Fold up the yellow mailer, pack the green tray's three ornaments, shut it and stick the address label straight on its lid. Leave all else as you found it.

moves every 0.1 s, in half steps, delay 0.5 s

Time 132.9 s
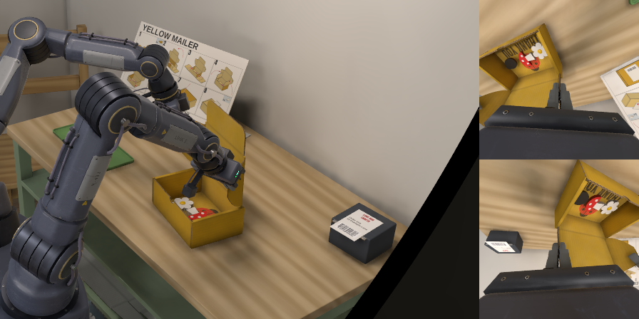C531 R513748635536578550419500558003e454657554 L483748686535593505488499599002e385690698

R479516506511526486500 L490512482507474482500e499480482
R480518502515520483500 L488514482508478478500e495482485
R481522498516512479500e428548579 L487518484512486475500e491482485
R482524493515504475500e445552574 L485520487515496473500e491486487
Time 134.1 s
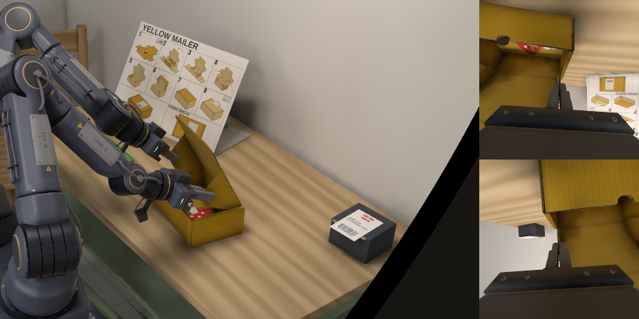C531 R502757636580539545452498588003e404673605 L477757677564566540446501584002e383676687

L500498498
hold
hold
hold
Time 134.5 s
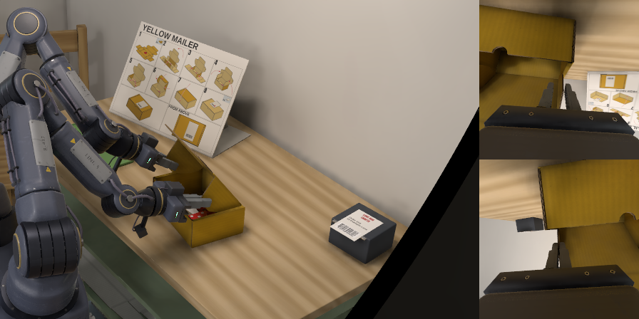C531 R501760635584527548451498587003e399687616 L476760676570556543446502584022e386680689

hold
hold
L502498498
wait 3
L467474478
L438450463500502502500
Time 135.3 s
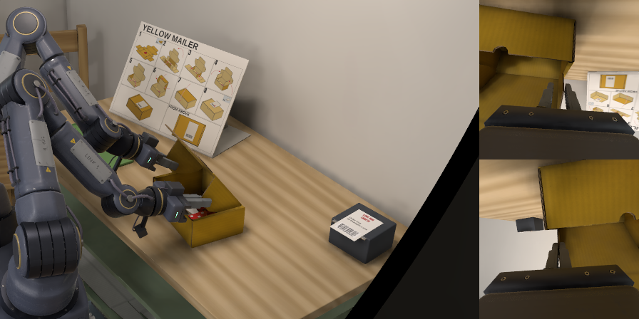C531 R501760635584527548451498587003e399687616 L476760676570557543446502584022e386680689

L433442478505512507500
L446452504507524517500
L464460525508530523500
L477462531510530522500
L488462535510528520500
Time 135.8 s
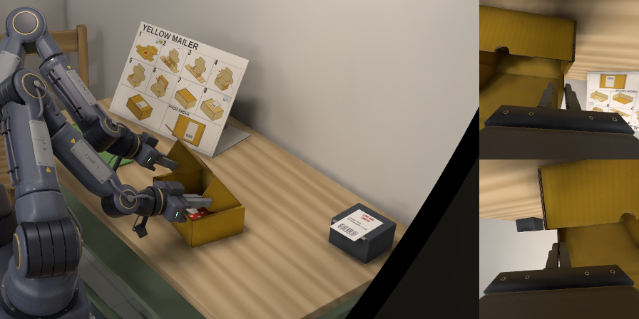C531 R501760635584527548451498587003e399687616 L475758675570557543446502584022e385678688

L496462533508526519533
L506458531510526518500
L514458528510528520500e487510517
L525458524510530520500
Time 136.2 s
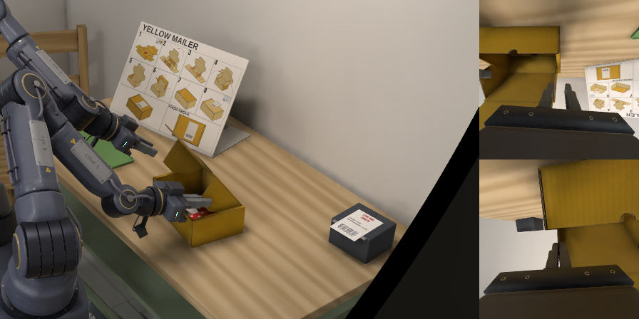C531 R501760635584527548451498587003e399687617 L463748674570562536459493591022e364665678

L534460518508530521500
L543458514510532522500
L547458511510532522500
L548462505510532522500
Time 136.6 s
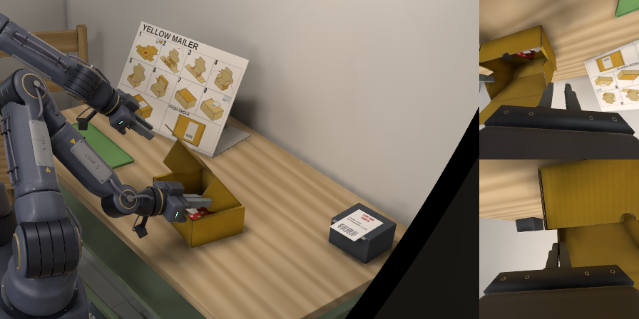C531 R501760635584527548451498587003e399687617 L462740682566570527479483596022e355661671

L546466495510532522500
L544474483512530522500
L539484470512530520500
L537492458510530520500
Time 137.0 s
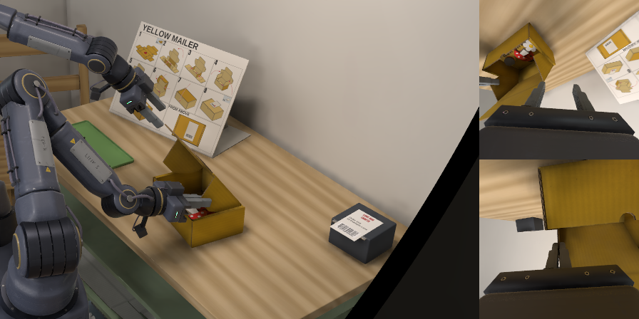C531 R501760635584527548451498587003e399687617 L469731687560578518504475597055e358667680

L533496449510530520500
L531500441510530520500
L531502439510530520500e580522480
L533502439510530522500e583524474
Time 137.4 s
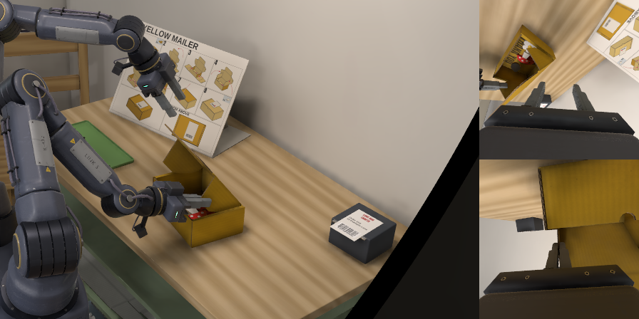C531 R501760635584527548451498587003e399687617 L479724687549586511530471591055e372673687

L533502441510530522500e583522466
L531502441510528520500
L528502444510528520500
L523506439510526518500
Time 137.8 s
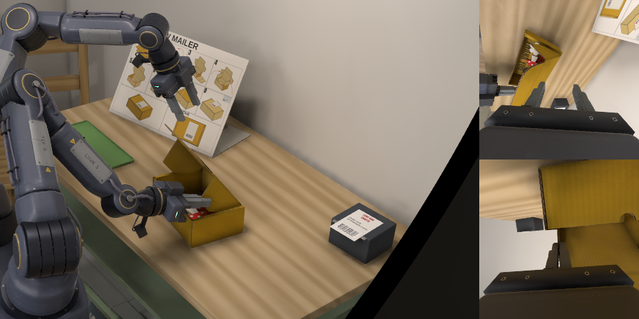C531 R501760635584527548451498587003e399687616 L486723677537592507554472579055e388677686

L517516428506518511500
L501526433505510503500
L479530453504504497500
L466534474505500493500
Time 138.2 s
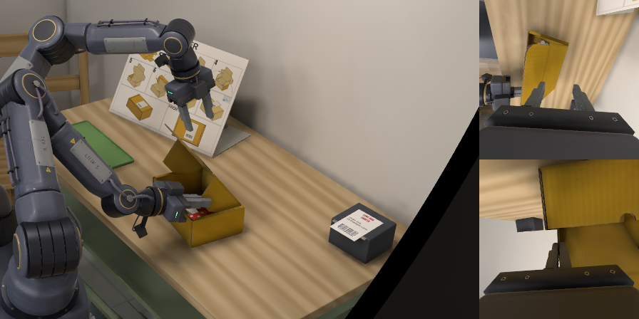C531 R501760635584527548451498587003e399687616 L493724665523597508574477563055e405681679

L470540481504500491500e472496526
L479546488505500493500
R500500498498502502500 L491548494504500491500
L500548500508500486500
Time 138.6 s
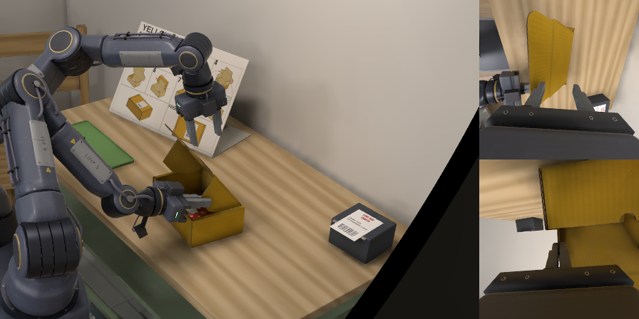C531 R501760635584527548451498587003e399687616 L497728651516598510584481550055e415683670

L507542505512500479500
L505522503
L493486495497500505500
R500498498498500502520 L486472492492500514500
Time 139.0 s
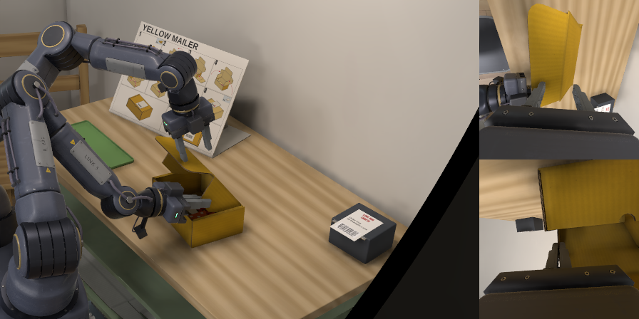C531 R501760635584527548451498587003e399687617 L491735647521597514583475549055e409682674

L491484494494500509500
hold
hold
hold
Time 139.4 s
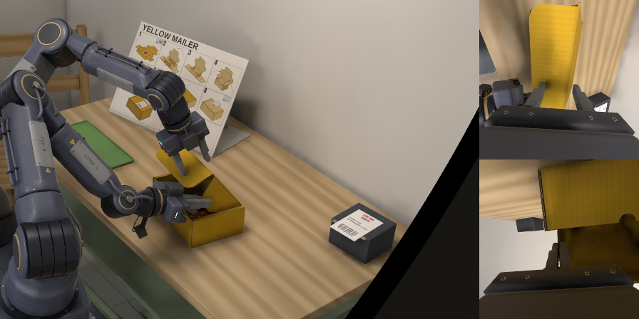C531 R501760635584527547451498587003e398687617 L492743647531593519580463547055e407681676

L500498498
hold
hold
hold
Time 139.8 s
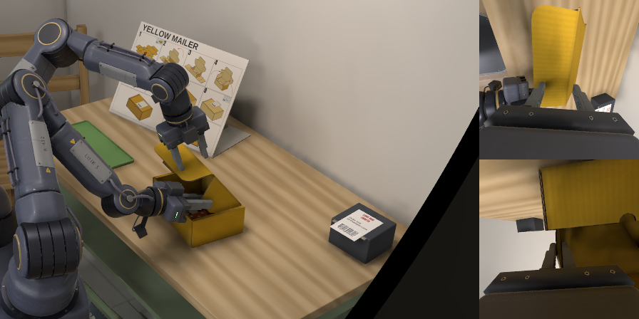C531 R501760635584528547451498587019e399687616 L490740646525596515582471549055e407681675

hold
hold
hold
hold
